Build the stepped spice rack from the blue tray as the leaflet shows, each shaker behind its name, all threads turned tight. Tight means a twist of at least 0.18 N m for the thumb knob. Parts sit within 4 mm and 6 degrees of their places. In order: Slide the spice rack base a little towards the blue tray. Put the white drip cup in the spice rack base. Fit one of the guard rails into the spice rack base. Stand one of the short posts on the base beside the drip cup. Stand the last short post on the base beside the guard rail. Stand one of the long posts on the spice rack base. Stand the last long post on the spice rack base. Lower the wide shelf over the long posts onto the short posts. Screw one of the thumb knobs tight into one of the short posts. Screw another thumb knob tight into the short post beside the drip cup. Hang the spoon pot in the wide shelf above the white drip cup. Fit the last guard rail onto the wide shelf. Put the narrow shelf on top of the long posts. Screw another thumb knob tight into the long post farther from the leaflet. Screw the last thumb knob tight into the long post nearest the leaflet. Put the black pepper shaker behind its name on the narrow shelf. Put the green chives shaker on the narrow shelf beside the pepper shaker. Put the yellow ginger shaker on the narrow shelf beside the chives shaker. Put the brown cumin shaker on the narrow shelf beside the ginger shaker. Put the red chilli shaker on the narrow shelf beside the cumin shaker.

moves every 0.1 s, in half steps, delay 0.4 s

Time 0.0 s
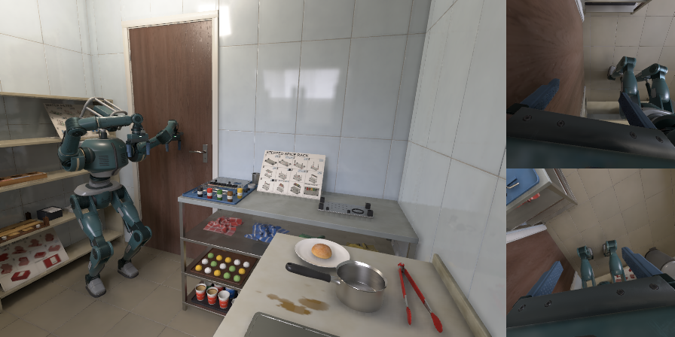C513 R330564619501600500446501416110e267522580 L340576752500600500445501416110e347542680

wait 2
B500499501
B501497503
B502496504
B502495505
B502494506
B502493508
B503492509
B503490510
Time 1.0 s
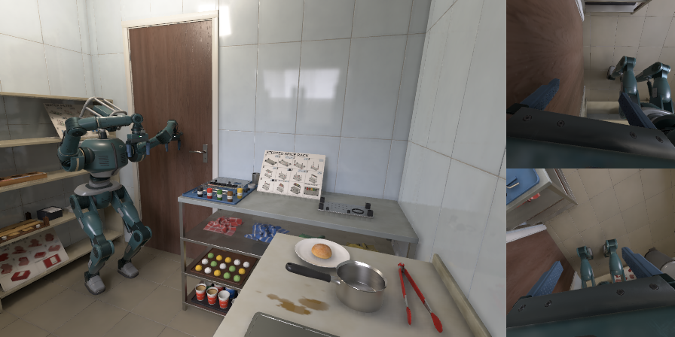C513 R330564619501600500446501416110e267522579 L339576751500600500446501416110e347542680

B504489511
B504488513
B505487514
B505485515
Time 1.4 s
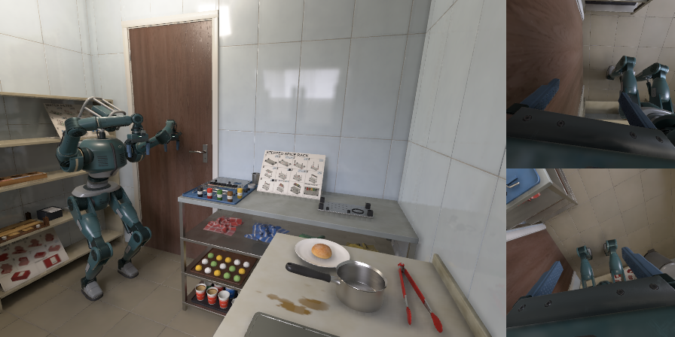C513 R331564618501600500448500414110e269522576 L336576751500600500448500415110e346542679

B505484516
B506483517
B506482519
B507481520
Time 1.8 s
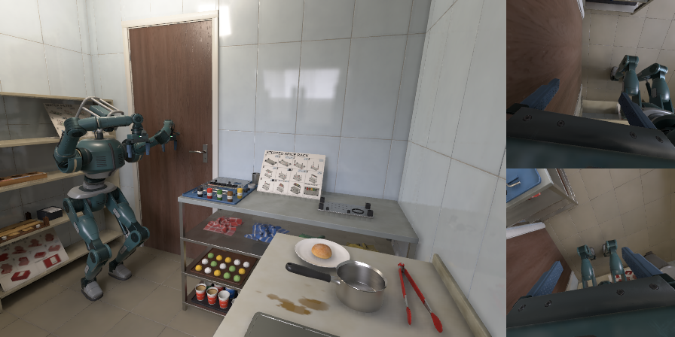C513 R332564615501600500452500412110e272522571 L331576748500600500452500412110e344542677

B507480521
B507479522
B508478523
B508477524
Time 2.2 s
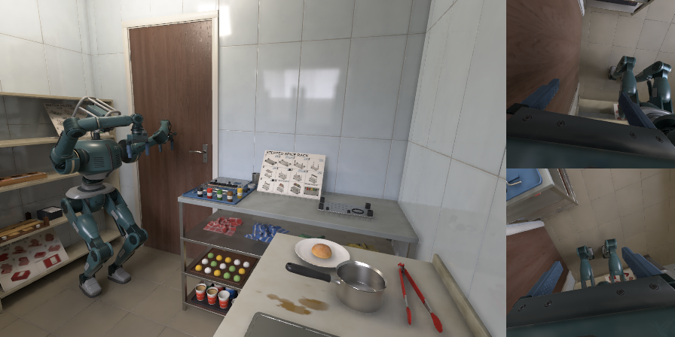C513 R333564613500600500457500410110e275522565 L326576746500600500456500410110e342542675

B509476525
B509475526
B509474527
B510473528
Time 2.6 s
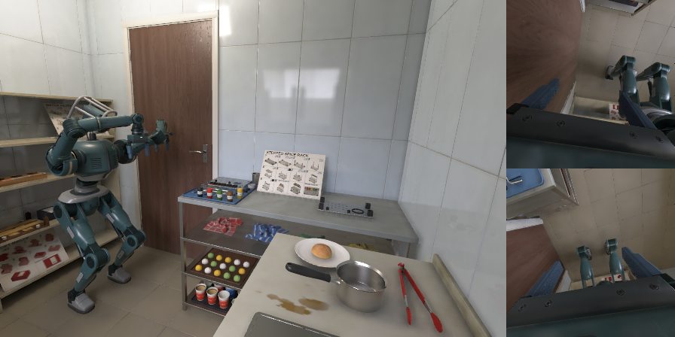C513 R335564609501600500464500407110e281522558 L318576741500600500463500407110e339542672

B510472529
B510471530
B511471531
B512470532
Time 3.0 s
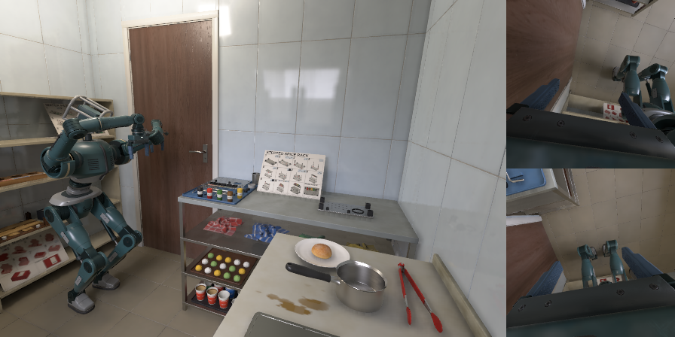C513 R337564605501600500471500404110e287522550 L309576735500600500471500404110e337542668

B512469533
B511468534
B511467535
B512466535
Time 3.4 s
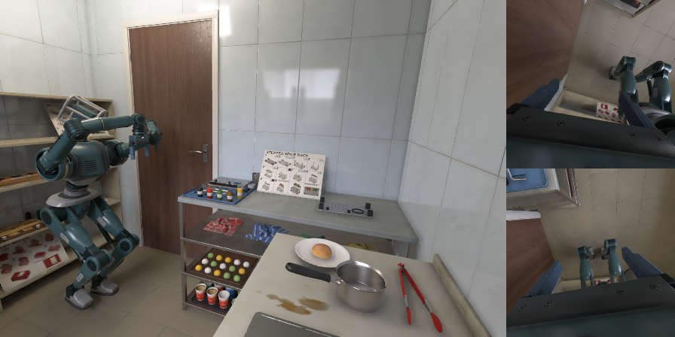C513 R340564601501600500479500402110e296522541 L302576729500600500479501402110e334542664

B513465536
B513465536
B513465537
B514464538
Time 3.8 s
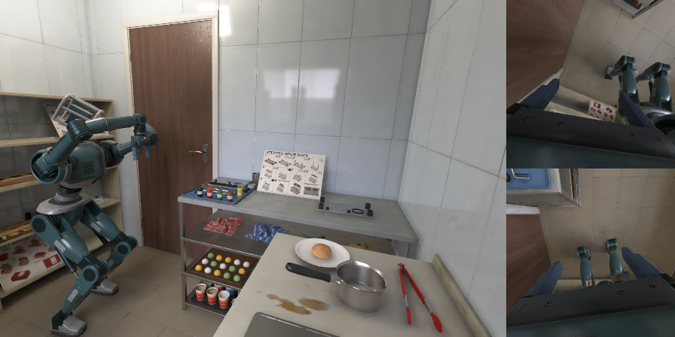C513 R344564597500600500489500401110e306522533 L293576720500600500489500401110e331542658

B514463539
B514463539
B514463539
B514462540
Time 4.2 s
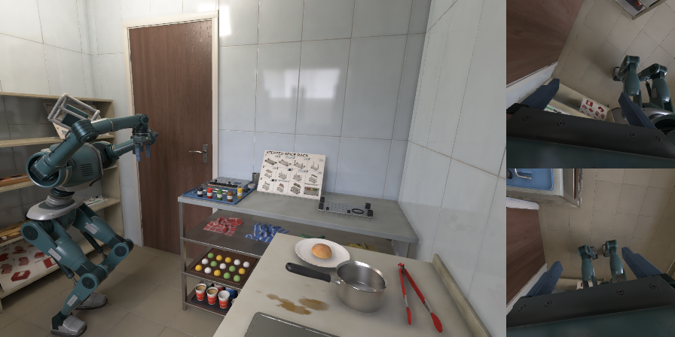C513 R349564593500600500500500400110e319522525 L284576709500600500500500400110e329542652

B514461541
B514461541
B515460541
B515460542
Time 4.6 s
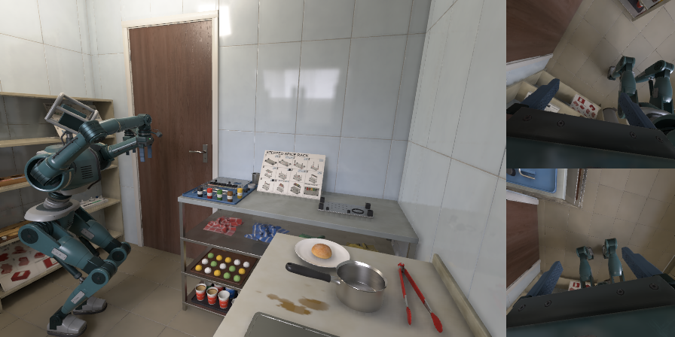C513 R354564589500600500512500401110e333522518 L276576697500600500512500401110e328542646

B515460542
B515460543
B515459543
B515459543
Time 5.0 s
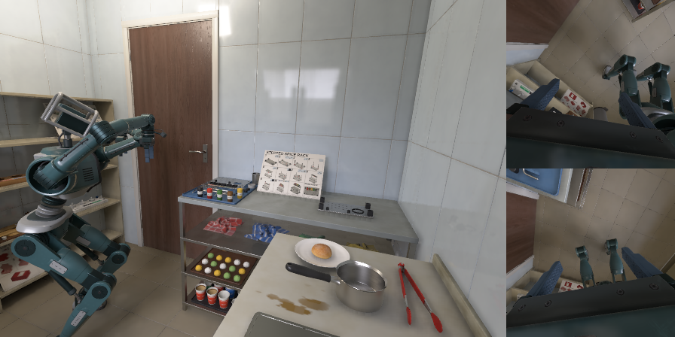C513 R360564586500600500525500403110e348522512 L270576683500600500524500403110e327542639

B516459543
B516459543
B516459543
B515459543
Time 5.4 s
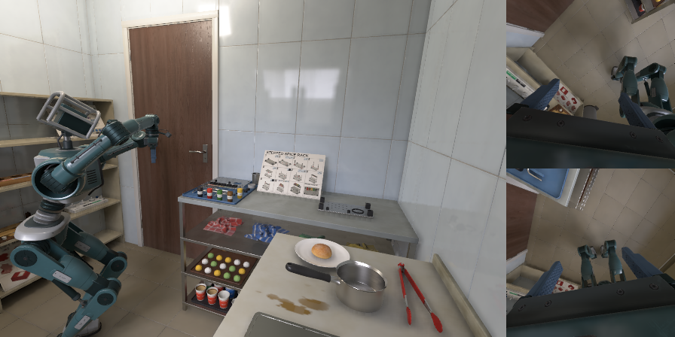C513 R367564583500600501537500407110e364522509 L265576668500600501536500407110e327542632

B515459543
B515459544
B516459544
B516459543
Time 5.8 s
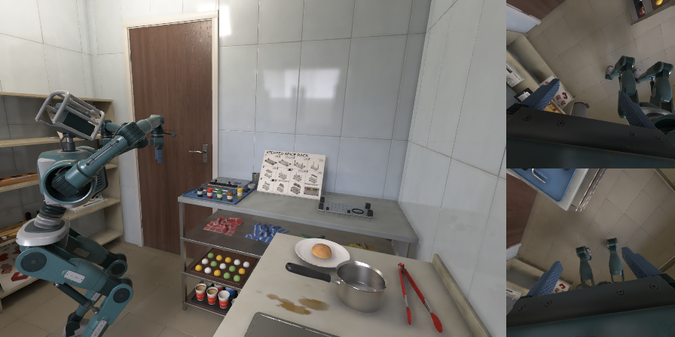C513 R374564581500600501549500413110e381522507 L262576653500600501548500412110e329542624

B515459543
B515459543
B515459543
B515459542
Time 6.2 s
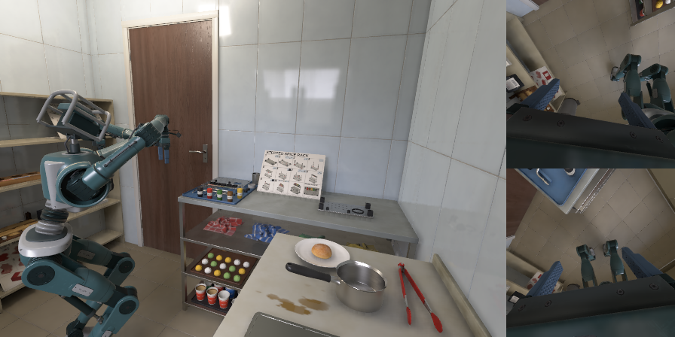C513 R382564581500600501560500420110e398522508 L261576637500600501559500420110e331542617

B515460542
B515460542
B515460542
B515460541
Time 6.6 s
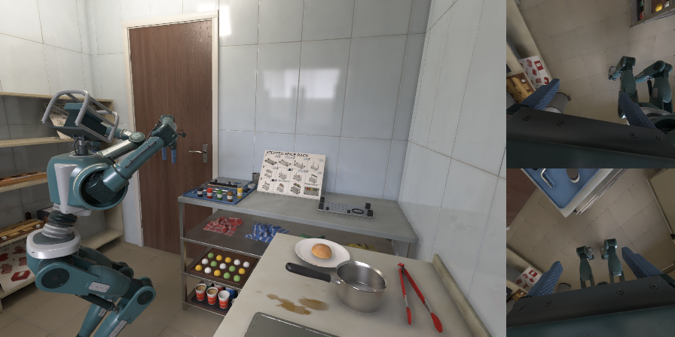C513 R389564581500600501570500428110e415522511 L262576621500600501569500428110e334542611

B515461541
B514462541
B514462540
B514463539
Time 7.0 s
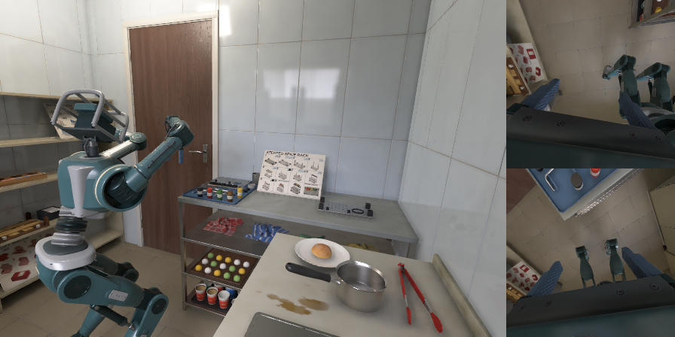C513 R396564582500600501578500438110e430522516 L265576605500600501578500437110e338542604

B514463539
B513464538
B513464537
B513465537
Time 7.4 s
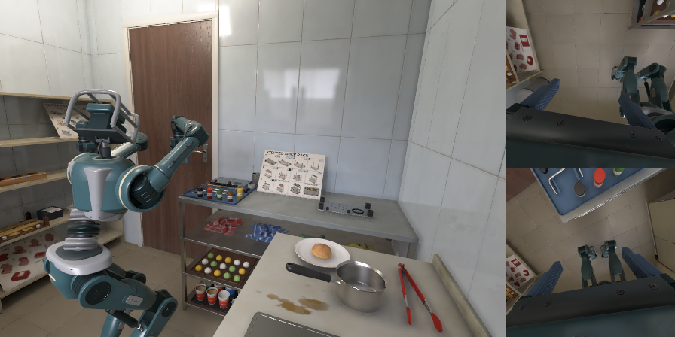C513 R403564584500600501585500448110e445522523 L270576591500600501585500447110e342542599

B513465537
B513466536
B512467534
B512468534
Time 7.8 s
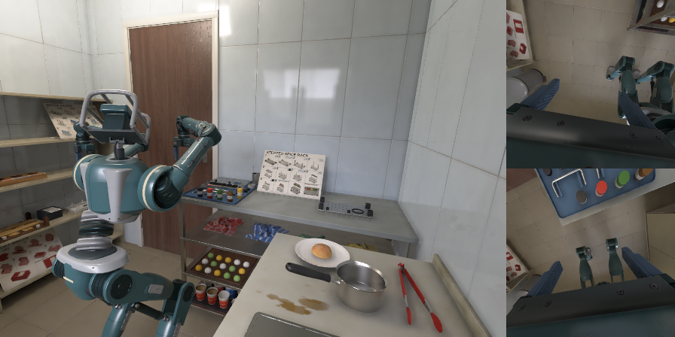C513 R409564587500600501591500458110e457522530 L276576578500600500590500457110e346542595

B511468533
B511469532
B511470531
B511471531
